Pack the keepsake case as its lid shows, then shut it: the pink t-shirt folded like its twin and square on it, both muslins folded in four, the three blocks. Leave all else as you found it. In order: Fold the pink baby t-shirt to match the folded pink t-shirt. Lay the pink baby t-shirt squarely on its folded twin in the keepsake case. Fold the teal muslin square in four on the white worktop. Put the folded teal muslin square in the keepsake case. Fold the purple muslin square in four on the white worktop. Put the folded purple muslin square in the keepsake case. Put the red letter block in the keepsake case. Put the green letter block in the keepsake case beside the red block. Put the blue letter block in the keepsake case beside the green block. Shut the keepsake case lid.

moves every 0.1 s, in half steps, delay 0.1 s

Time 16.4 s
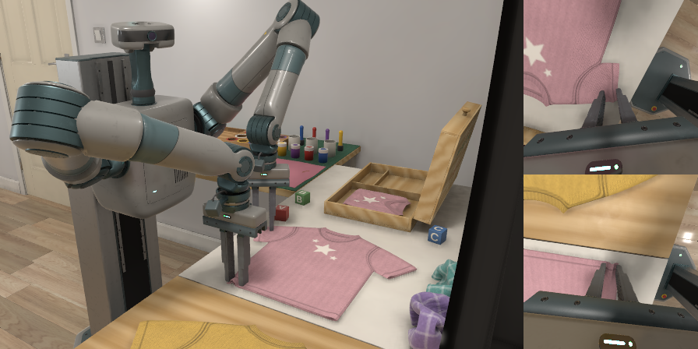C520 R485637462501600500415501552024e422537416 L501637525500600500400500500024e524507578

hold
R499506502499500502497 L500504503501500498497
R499504502499500502508
hold
hold
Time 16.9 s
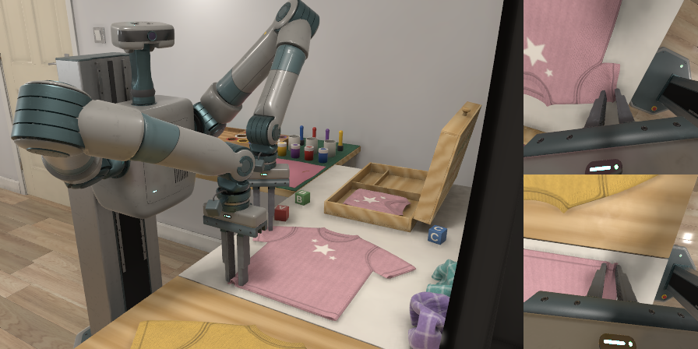C520 R485637462500600499415501552022e422537416 L501637525500600500400500500021e524507578

R499504502502500501496 L499504502500500500497
hold
hold
hold
R498504503500500500496 L500504503500500500496
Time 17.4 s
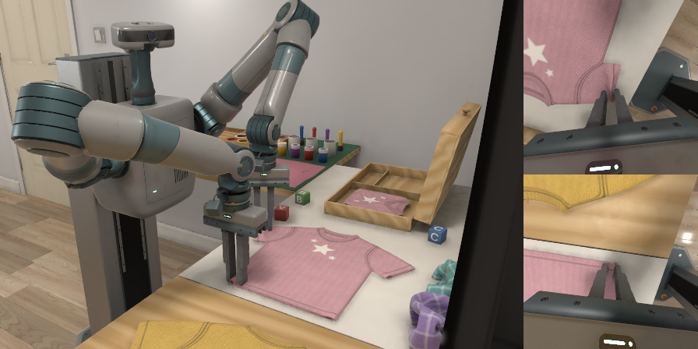C520 R485637462500600500415500552018e422537416 L501637525500600500400500500018e524507578

hold
L500504503500500500497
hold
R499504502502500501493 L500504503500500500494
R499504502502500501493 L500504503500500500494
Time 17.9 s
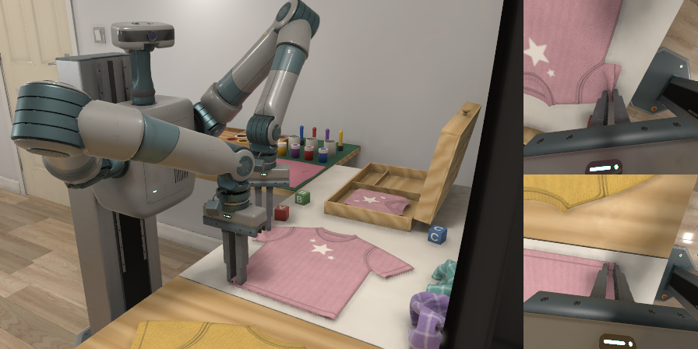C520 R485637463501600500415501552006e422537416 L501637525500600500400500500005e524507578

hold
hold
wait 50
R500498500 L506488499501502498500
R504492498 L512474494
R506484495500500500495 L517458490500504500500
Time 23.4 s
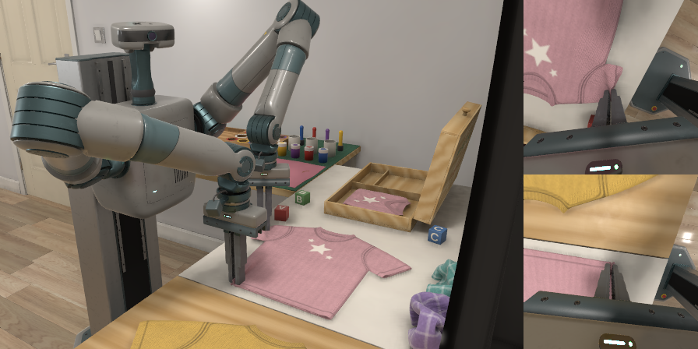C520 R486637462500600500415500552005e422537416 L501636524500600500400500501005e524507579

R505476496 L518448489
R504470498 L517444490500504500500
R503466500 L514440491500504500500
R503462500 L513438492500504500500
R501460498 L512436494500504500500
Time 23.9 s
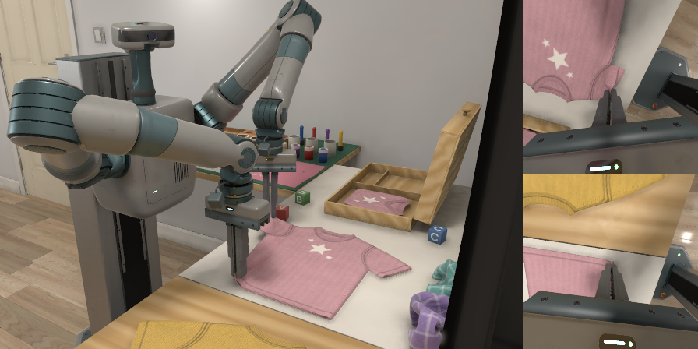C520 R487631461500600500415500552003e420535416 L505624521500600500400500504005e526506587

R500458500e491480508 L509434494e496486529
R499456502 L506432495498504499500e491484528
R497450500 L504426495500506500500e491484528
R494444501 L502420497500510500500
R492434501 L502412497500512500500
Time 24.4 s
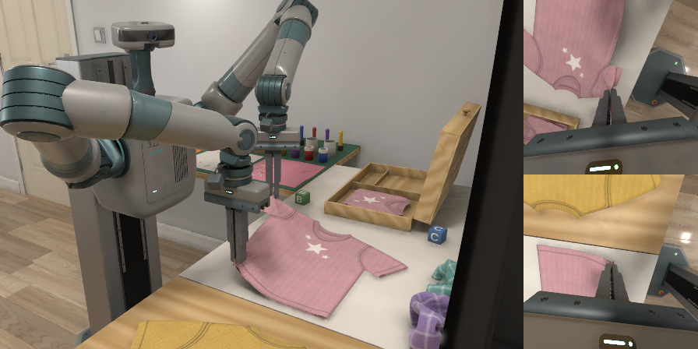C520 R487621461501600500415500552003e416530418 L507608520500600500400500508005e524502594

R488426503 L501404498500512500500
R484416508 L500398500500512500500e486484529
R481412508 L500394500500512500500e482482527
R480408510 L498392499500512500500e482482521
R478408509 L498392499500514500500e484484515
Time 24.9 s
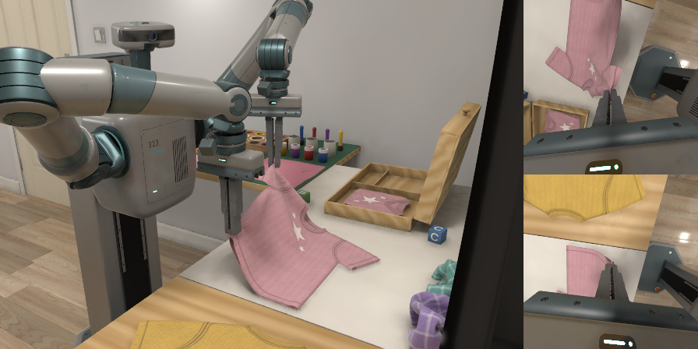C520 R483603462501600500415500552003e410524420 L507587519500600500401500517005e520498601

R477408510 L498396499500514500500e484486511
R476412512 L498400499500512500500e484488508
R475418514 L500408500500512500500e485490504
R474424515 L499416502500512500500
R472430517e478472519 L496426505501510498500
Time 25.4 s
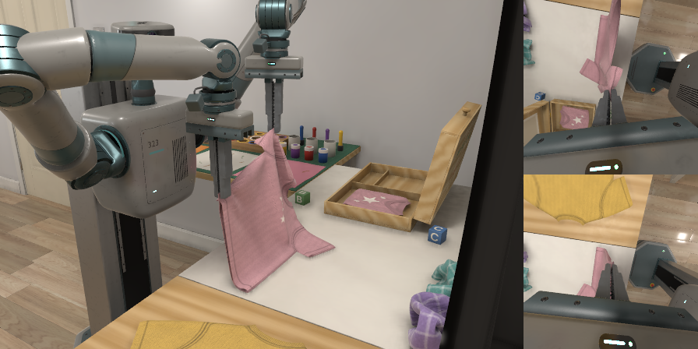C520 R478585464501600500415500552003e403517424 L507565519500600499404500526005e517495604

R472432517e478472519 L490430507501508498500
R470434520e478474519 L484434511500506500500
R466434522e477478518 L476434515500506500500
R463436522e477478518 L470436520
R462438524e475480516 L465438524500504500500
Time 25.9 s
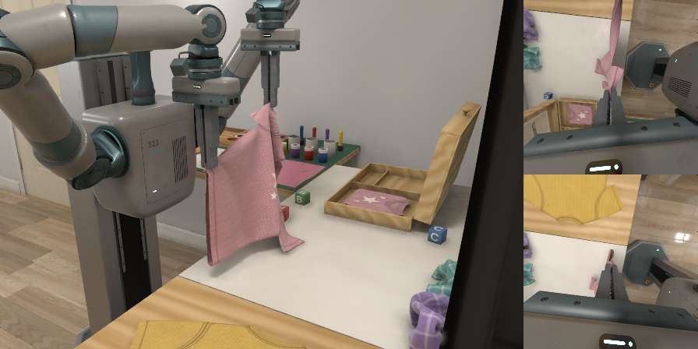C520 R472571468501600500415500552003e397512428 L504551521500600500405500531005e512492605

R458442526e475480516 L461442526500504500500
R458446526e475482516 L460448527500506500500
R458452526e475484516 L458454529
R458460526e476488512 L457462528500506500500
R458470526e477490510 L457470528
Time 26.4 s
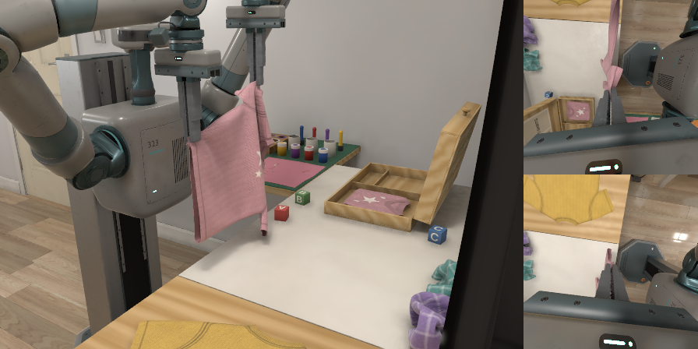C520 R463559473501600500415500552003e390508431 L495540526500600500406500534005e506489609

R461478526e478492509 L458480526500504500500
R462490524e479496504 L462490524
R464498525 L465500524
R465506524e489510492 L465508524502502501500e506504512
R465514524e498518483 L465514524e518510509
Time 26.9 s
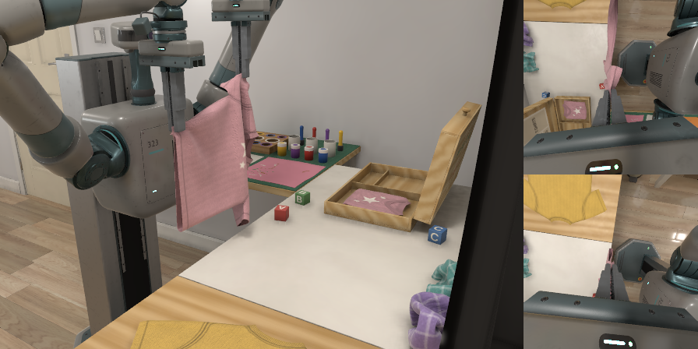C520 R455557478501600500415501552003e385507432 L487538531501600500407501536005e503487613

R466522522 L465522524e521512508
R467526520 L469526522e521512508
R475518516 L477518518e516510505
L487508510e512506501
Le507504500
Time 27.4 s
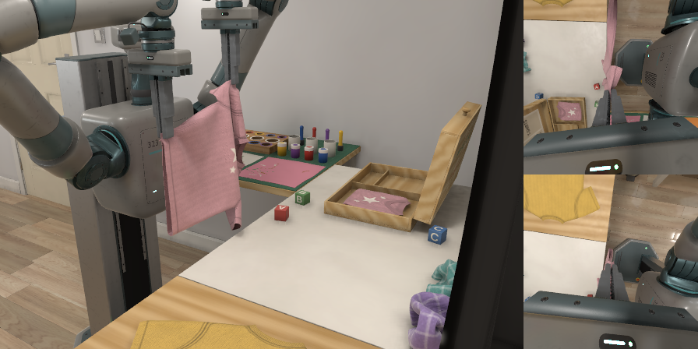C520 R449562481500600500415500552003e383510430 L481542535500600500407500537005e507489614

hold
hold
L498498503
hold
hold
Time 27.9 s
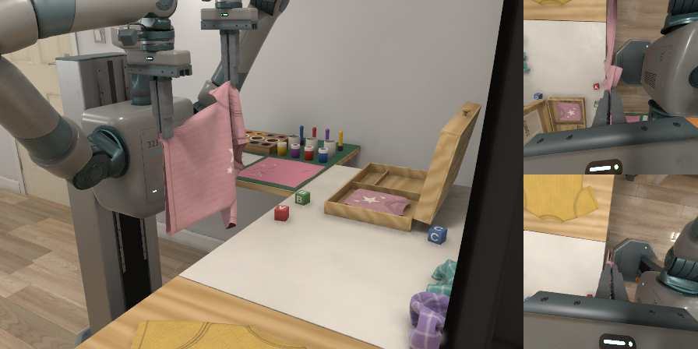C520 R449562481500600500415500552003e383510430 L481543535500600500407500537005e507489614

L498498503
hold
hold
hold
hold
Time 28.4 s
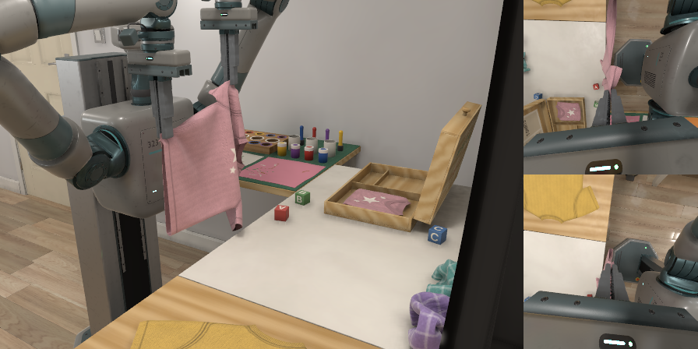C520 R449562481500600500415500552003e383510430 L481542535500600500407500537005e507489614

hold
hold
hold
hold
hold
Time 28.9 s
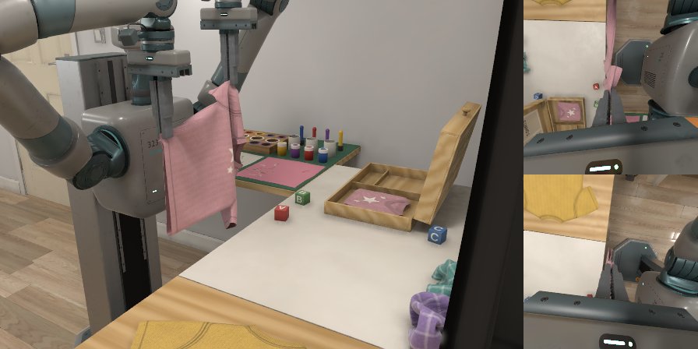C520 R449562481500600500415500552003e383510430 L481542535500600500407500537005e507489614

hold
hold
hold
hold
hold
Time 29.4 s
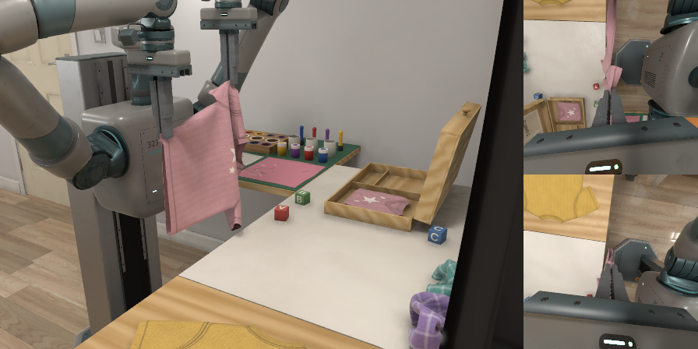C520 R449562481500600500415500552003e383510430 L481542535500600500407500537005e507489614

hold
hold
hold
hold
hold
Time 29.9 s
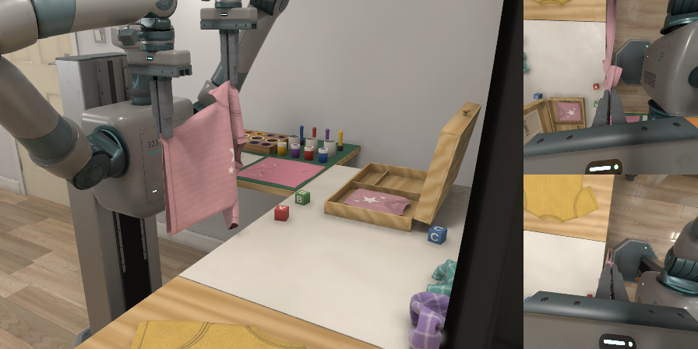C520 R449562481500600500415500552003e383510430 L481542535500600500407500537005e507489614

hold
R499532502 L499530504498502499500
R499564502 L501562506498504499500
R500586500 L502582504500506500500
R502586501e511524478 L503584502500508500500e530518497
R502578501e510520483 L502576504500508500500e525516496
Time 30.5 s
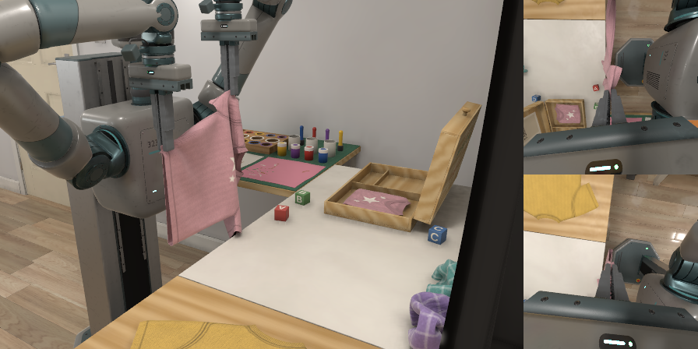C520 R449572481500600500415500552003e385514426 L481553535500600500408500539005e511491614

R499568502e512518484 L502568504500508500500e522514497
R500558500e514518485 L502558504499508502500
R503548500e514516488 L504550501499508502500
R508538496e516514489 L511538496500508500500
R515528494e516510492 L519530492500508500500
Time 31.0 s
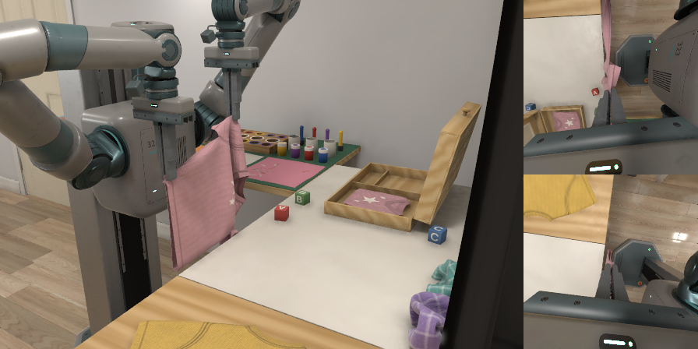C520 R450587481500600500415500552003e387517423 L482567535500600500410500544005e515494613

R522520487 L529522484498510499500
R530516483 L540518477498510499500
R538514479 L552516471500510500500
R542514477 L557514468500510500500
R542514477 L558516466500510500500
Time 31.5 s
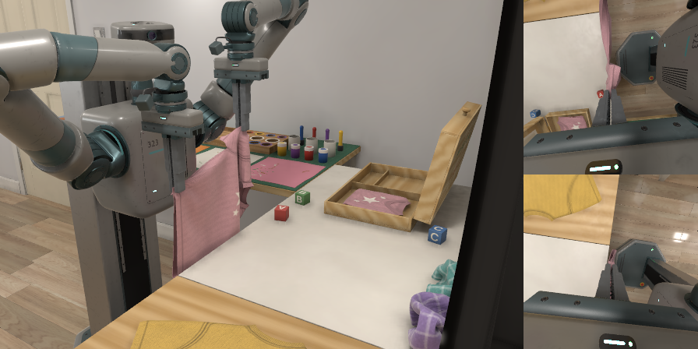C520 R456591477500600500415500552003e392520421 L490572530500600500414500550005e522499608

R540516477 L556518469498510499500e527526478
R538516479e525508496 L552520471498510499500e524524478
R534520481 L549522474498510499500e524524478
R533520482 L546526475500510500500
R532524481 L548530473500510500500
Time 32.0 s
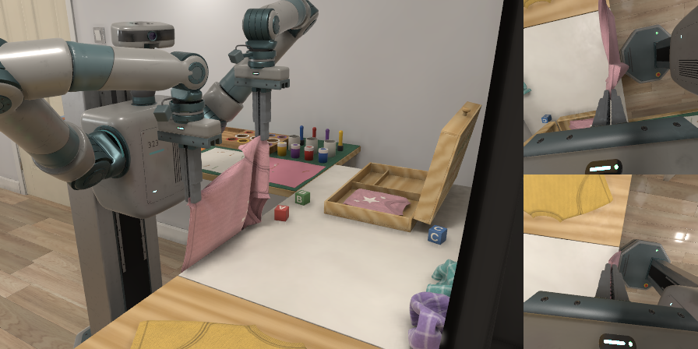C520 R464595472500600500415500552003e398522420 L502576523500600500418500557005e528504604

R532524481 L548532473498510499500
R532526481 L548534473498510499500
R530526483 L546534475498510499500
R530526483 L545536474500510500500e522528474
R530526483 L545536474500508497500e519528474
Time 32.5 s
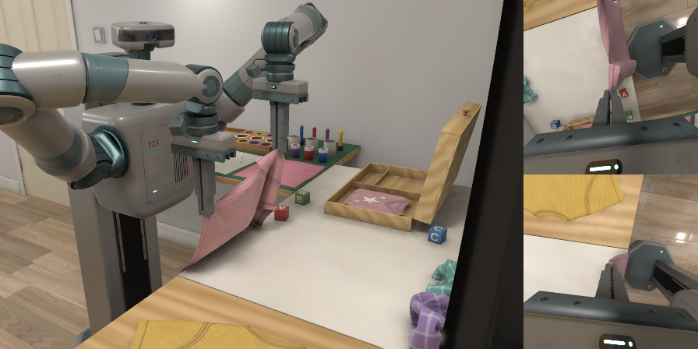C520 R471601468500600500415500552003e403525418 L512584517500600500422500563005e534511599

R532524481 L545536474500508497500e520530473
R530524483 L544534475498510499500e522532477
R533524482 L545534476500510500500
R532524484e528510499 L545534476500510500500
R533522482e527508500 L544534475498508499500
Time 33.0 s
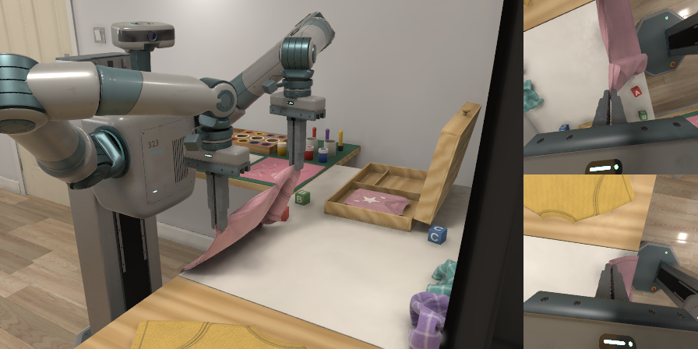C520 R479607463500600500415500552003e408528417 L522592510500600500427500568005e538518593

R532520481 L541532476498508499500
R530520483 L540532477498508499500
R530520483 L540532477498508499500
R532520481 L541532478500508500500
R532520481 L541532478500508500500
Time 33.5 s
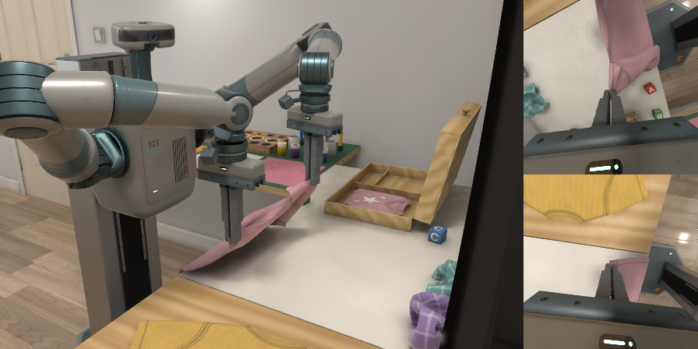C520 R486612459500600500415500552003e413531417 L531599505500600500431500573005e542524589

R532520481 L540532477500508500500
R532520484 L538532479498506499500
R532518484 L538530479498506499500
R532518484 L538532479498508499500e509528474
R530516483 L536530479500508497500
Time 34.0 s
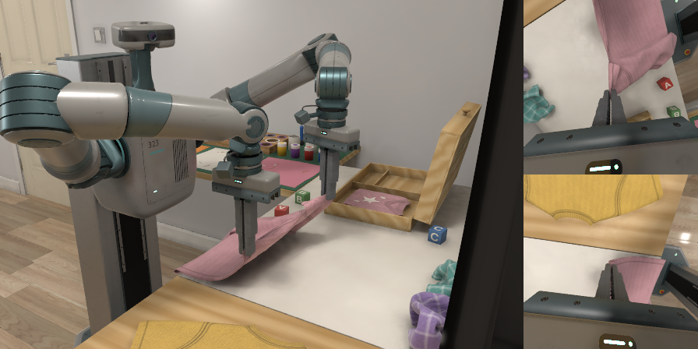C520 R493617455500600500415500552003e419534417 L540607500500600500435500576005e545531584

R520510487 L525520486
R509504494
hold
hold
hold
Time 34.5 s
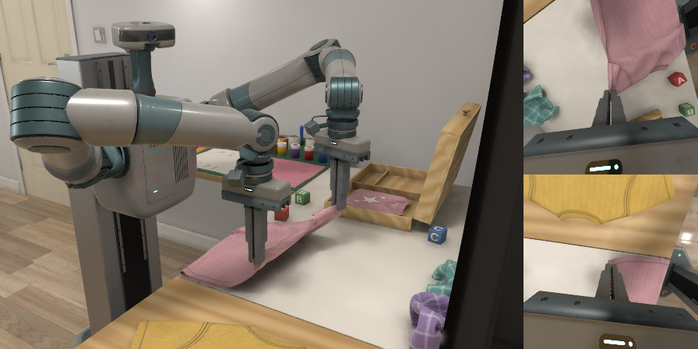C520 R496619452500600500415500552003e420535416 L544610497501600500437501578005e545533582

hold
L500498500
L502498501
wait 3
L499498502
hold
hold
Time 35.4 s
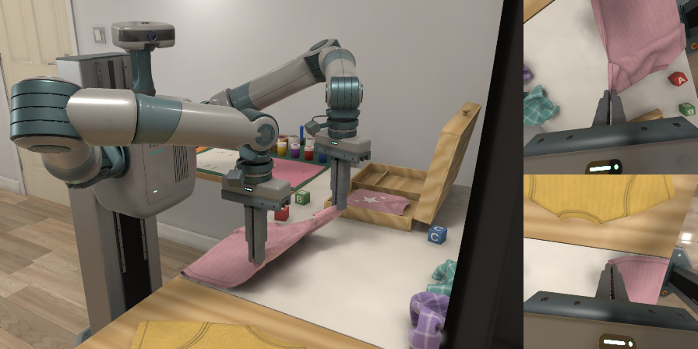C520 R496619452500600500415500552003e420535416 L545610497501600500437501578005e545533582

R511506496e516502505 L515506494500502500500
R524512488e525506506 L530514487500504500500
R534518485 L542520481
R538520483 L543522480500504500500
R535518484 L543520480500506500500
R535516484 L542518481
